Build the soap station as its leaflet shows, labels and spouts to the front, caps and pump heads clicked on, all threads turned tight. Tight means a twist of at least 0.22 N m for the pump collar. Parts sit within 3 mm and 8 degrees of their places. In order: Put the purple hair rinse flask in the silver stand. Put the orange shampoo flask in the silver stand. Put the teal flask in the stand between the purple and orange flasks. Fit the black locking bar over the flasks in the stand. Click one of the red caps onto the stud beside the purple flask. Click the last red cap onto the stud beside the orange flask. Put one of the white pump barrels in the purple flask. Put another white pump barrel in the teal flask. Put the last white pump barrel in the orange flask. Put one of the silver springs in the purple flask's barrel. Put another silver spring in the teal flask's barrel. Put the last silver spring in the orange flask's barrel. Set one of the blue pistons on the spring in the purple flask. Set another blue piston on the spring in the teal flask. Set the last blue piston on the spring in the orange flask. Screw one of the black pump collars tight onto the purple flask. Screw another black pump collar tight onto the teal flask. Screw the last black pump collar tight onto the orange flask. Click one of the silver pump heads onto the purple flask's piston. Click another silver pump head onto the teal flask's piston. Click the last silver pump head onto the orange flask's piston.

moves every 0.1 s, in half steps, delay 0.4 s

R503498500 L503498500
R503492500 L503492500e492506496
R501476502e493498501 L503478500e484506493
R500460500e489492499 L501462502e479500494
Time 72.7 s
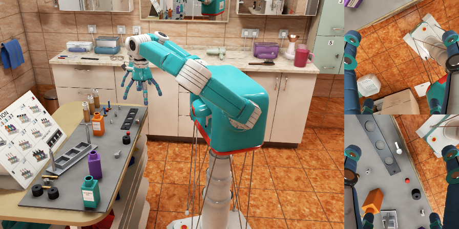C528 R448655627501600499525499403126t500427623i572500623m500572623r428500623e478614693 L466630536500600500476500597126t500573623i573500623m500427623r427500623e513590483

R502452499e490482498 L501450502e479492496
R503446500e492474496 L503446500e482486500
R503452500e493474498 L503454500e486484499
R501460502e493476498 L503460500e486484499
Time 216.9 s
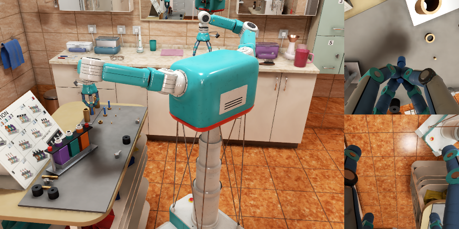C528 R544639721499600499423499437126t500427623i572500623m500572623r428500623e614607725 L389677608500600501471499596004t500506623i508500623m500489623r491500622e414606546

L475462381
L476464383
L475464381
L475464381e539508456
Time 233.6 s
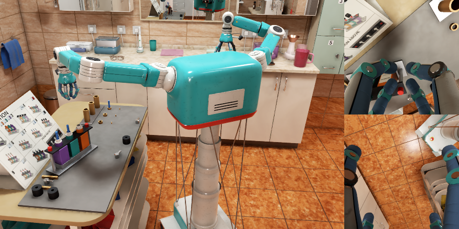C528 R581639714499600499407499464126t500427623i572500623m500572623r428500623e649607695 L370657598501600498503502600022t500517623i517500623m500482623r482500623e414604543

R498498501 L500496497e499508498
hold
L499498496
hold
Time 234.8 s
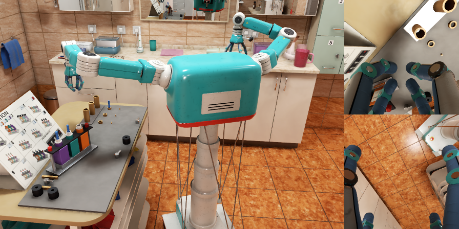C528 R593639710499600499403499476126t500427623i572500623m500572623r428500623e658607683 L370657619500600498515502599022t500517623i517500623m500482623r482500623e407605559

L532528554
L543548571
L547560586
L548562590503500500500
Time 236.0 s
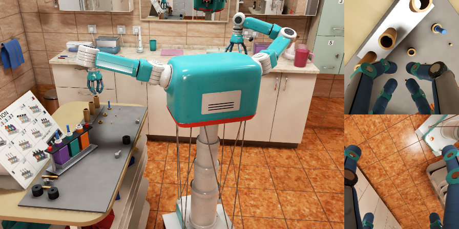C528 R593639710499600499403499476126t500427623i572500623m500572623r428500623e658607683 L389678656500600499515501599022t500517623i517500623m500482623r482500623e400605588

L507536512
L500518500
hold
hold
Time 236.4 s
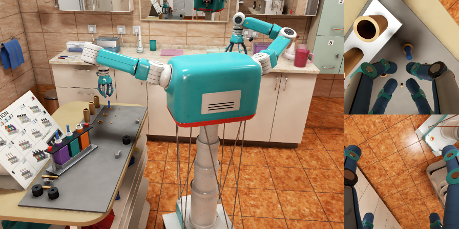C528 R593639710499600499403499476126t500427623i572500623m500572623r428500623e658607683 L398691673501600499515501599022t500517623i517500623m500482623r482500623e401608607

hold
hold
L502508499
L502518499
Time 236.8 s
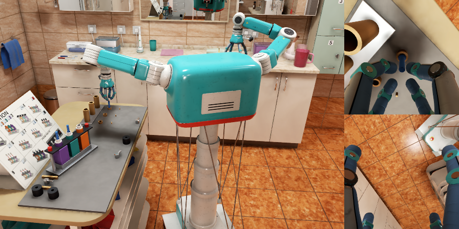C528 R593639710499600499403499476126t500427623i572500623m500572623r428500623e658607683 L399696674500600499515501599022t500517623i517500623m500482623r482500623e401611610

L500524497
L500522497t500497500i496500500m500504500r505500500
L500512497t500496500m500505500
L502504499t500496500i495500500m500505500r506500500
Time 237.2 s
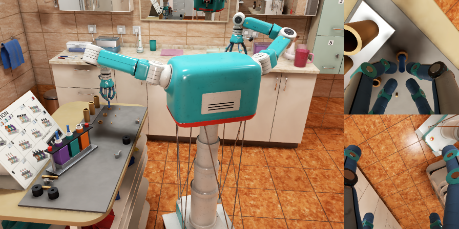C528 R593639710499600499403499476126t500427623i572500623m500572623r428500623e658607683 L399697674500600500515500599022t500517623i517500623m500482623r482500623e401611610

Lt500496500i495500500m500506500r506500500
Lt500496500i495500500m500506500r506500500
Lt500496501i495500500m500506500r506500500
Lt500496500i495500499m500506499r507500499
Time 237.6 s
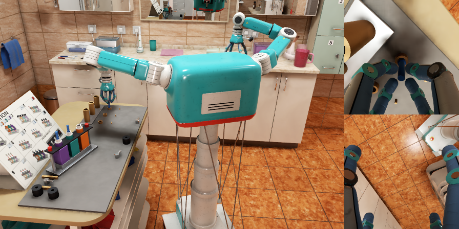C528 R593639710499600499403499476126t500427623i572500623m500572623r428500623e658607683 L399701674500600500515500599017t500515623i515500623m500484623r485500624e401613612

Lt500498499i495500498m500505497r506500497
Lt500492495i487500492m500514492r514500491
L499496498t500487491i479500486m500521486r521500485
L499484498t500489494i483500490m500517490r517500489
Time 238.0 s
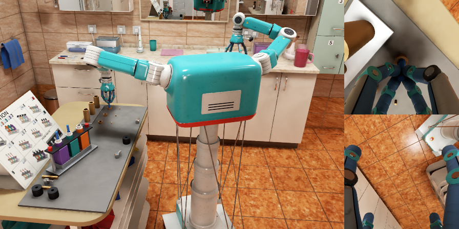C528 R593639710499600499403499476126t500427623i572500623m500572623r428500623e658607683 L399702674500600500515500599008t500511623i511500624m500490624r490500624e401613612

L502468499t500490494i483500490
L502448499m500517489
L500430500i482500489r517500489
L500412500r518500489
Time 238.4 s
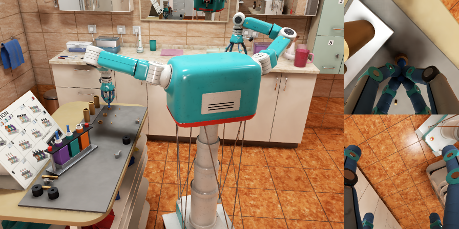C528 R593639710499600499403499476126t500427623i572500623m500572623r428500623e658607683 L399701674500600500515500599005t500509623i510500623m500491623r492500623e401613612

L502400499t500489493m500518489
L502396499i481500488r518500488
L500398497t500488493m500518488r519500488
L499408498i480500487m500519488r520500487e507472489
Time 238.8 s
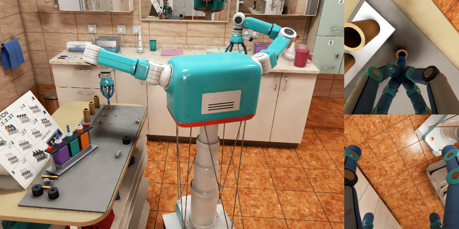C528 R593639710499600499403499476126t500427623i572500623m500572623r428500623e658607683 L399691674500600500515500599004t500509623i510500623m500492623r492500623e401609608

L500422500t500487492i479500486m500520487e508474494
L502444499r521500486
L502462499m501521486
L499478498i478500486
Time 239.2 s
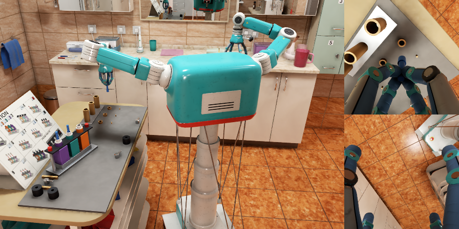C528 R593639710499600499403499476126t500427623i572500623m500572623r428500623e658607683 L399670674500600500515500599004t500509622i510500623m500492623r492500623e401603604

Lt500486491i478500485r522500485
Lm501521485
Lm501521485
B499500500
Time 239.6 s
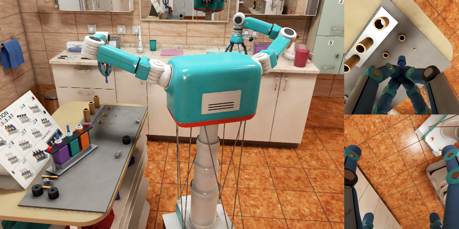C528 R593639710499600499403499476126t500427623i572500623m500572623r428500623e658607683 L399657674500600500515500599004t500509622i510500623m500492623r492500623e403599603

B492500500
B479500500
B466500499
B455501497
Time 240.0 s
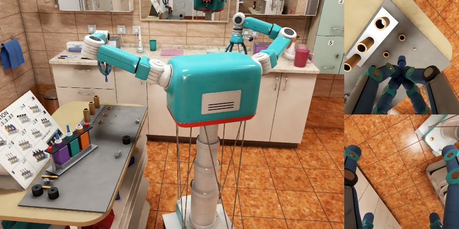C528 R593639710499600499403499476126t500427623i572500623m500572623r428500623e658607683 L399656674500600500515500599004t500509622i510500623m500492623r492500623e403599603

B446501497
B443501498
B443501498
B447501499
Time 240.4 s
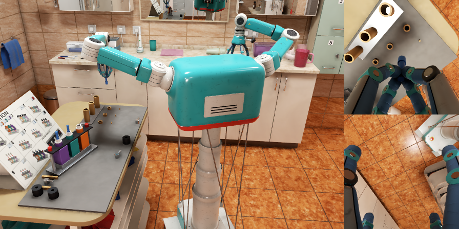C528 R596639699499600499403499475126t500427623i572500623m500572623r428500623e660607675 L401657663500600499514501599004t500509622i510500623m500492623r492500623e405599593

Lm501521486 B455501499
B467501500
L499500506 B480501500
B493501504
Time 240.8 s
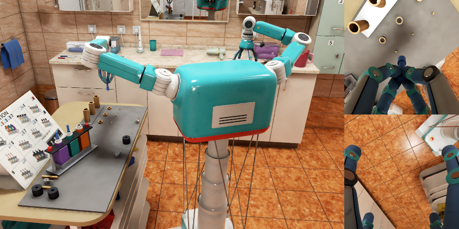C528 R602639675499600499403499476126t500427623i572500623m500572623r428500623e666607651 L408656639500600500515500599004t500509622i510500623m500492623r492500623e411599571

B499501515
B499501532
R499496496 L499496493 B499501547
Li477501484m501521486r522501485 B500503557
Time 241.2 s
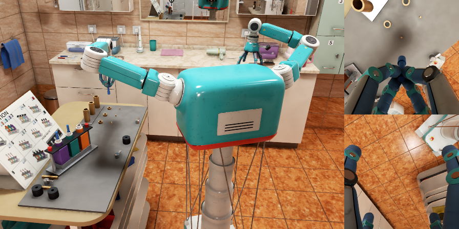C528 R605639663499600499403499476126t500427623i572500623m500572623r428500623e670607637 L411656628500600500515500599004t500509622i510500623m500492623r492500623e414599557

R497498500 L499498498i477501484m501521486r522501485 B500505565
L497500503i477501484m501521486r522501485 B500505571
Li478501485m501521486r522501485 B499507573
L502496496i478501485m501521486r522501485 B499510566
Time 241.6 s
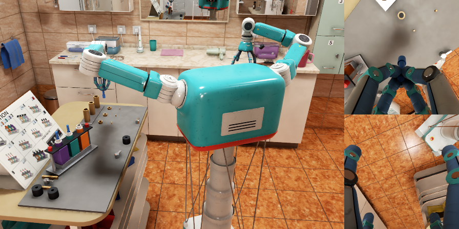C528 R595639667499600499406499467126t500427623i572500623m500572623r428500623e664607645 L405656613500600500505500600004t500509622i510500623m500492623r492500623e415599546

Li477501485m501521486r522501485 B499512561
Li477501484m502521486r522501485 B500514553
Li477501484m502521486r522501485 B501516540
L498498501i477501484m502521486r522501485 B501517524
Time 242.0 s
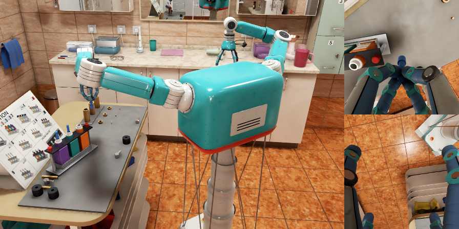C528 R572639673499600499414499449126t500427623i572500623m500572623r428500623e644607665 L398656582500600500485500599004t500509622i510500623m500492623r492500623e421599518

R503498500 Li477501484m502521486r522501485
Li477501484m502521486r522501485
R505496496 L503496497i477501484m502521486r522501485
Li477501484m502521486r522501485
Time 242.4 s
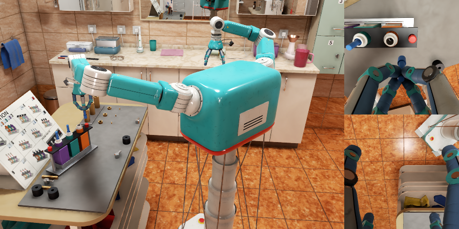C528 R556639675499600499423499437126t500427623i572500623m500572623r428500623e627607678 L396656559500600500471500596004t500509622i510500623m500492623r492500623e430599497

L501498502i477501484m502521486r522501485
Li477501484m502521486r522501485
Li477501484m502521486r522501485
Li477501484m502521486r522501485
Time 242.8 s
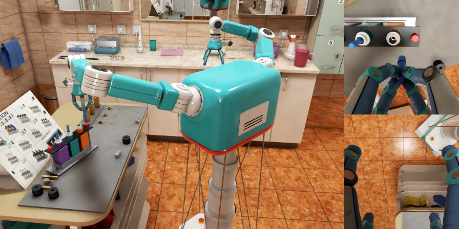C528 R556639675499600499423499436126t500427623i572500623m500572623r428500623e625607679 L396656559500600500471500596004t500509622i510500623m500492623r492500623e430599496

Li477501484m502521486r522501485
Li477501484m502521486r522501485
L500492500i477501484m502520486r522501485 B500500500
L497480497i477501484m502520486r522501485
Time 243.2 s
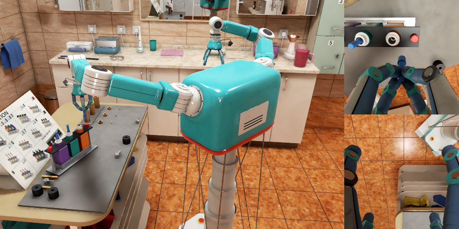C528 R555639675499600499423499436126t500427623i572500623m500572623r428500623e625607679 L396656559500600500471500596004t500509622i510500623m500492623r492500623e430599496

L487478497i477501484m502520486r522501485
L467502494i477501484m502521486r522501485
L452530492i477501484m502521486r522501485
L467540494i477501484m502521486r522501485
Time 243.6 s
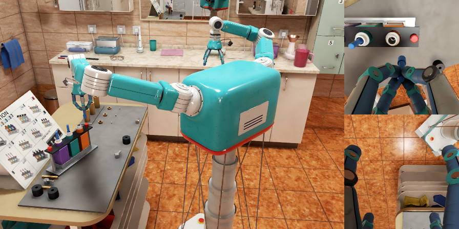C528 R555639675499600499423499436126t500427623i572500623m500572623r428500623e625607679 L396656559500600500471500596004t500509622i510500623m500492623r492500623e430599496

L487534497t501486491i477501484m502521486r522501485
L502516499t501486491i477501484m502521486r522501485
Lt501486491i477501484m502520486r522501485
Lt501486491i477501484m502520486r522501485
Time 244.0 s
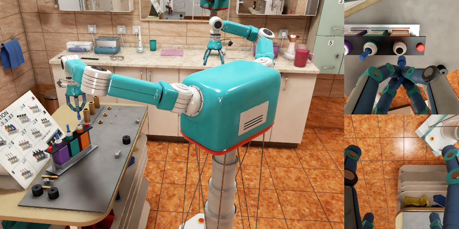C528 R555639675499600499423499436126t500427623i572500623m500572623r428500623e625607679 L388658558500600500471500596004t500509622i510500623m500492623r492500623e429600499

Lt501486491i477501484m502520487r522501485
L500498497t501486491i477501484m502521487r522501485
L502502496t501486491i477501484m502521486r522501485
L501506494t501486491i477501484m502521486r522501485
